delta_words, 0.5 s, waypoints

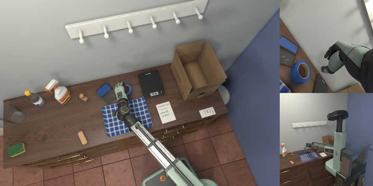R -114 1227 528, 20 78 59, -45 -46 77, 34, tips 15 22 124, 21 71 125, 4 72 125, -13 72 122. Camera 2218, 0 93 38, 100 0 0

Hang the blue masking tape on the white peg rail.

R right 26 down 122 away 24 tipnear 16 ccw 10 tipright 24 open 1t500500500i500500500m500501500r500501500
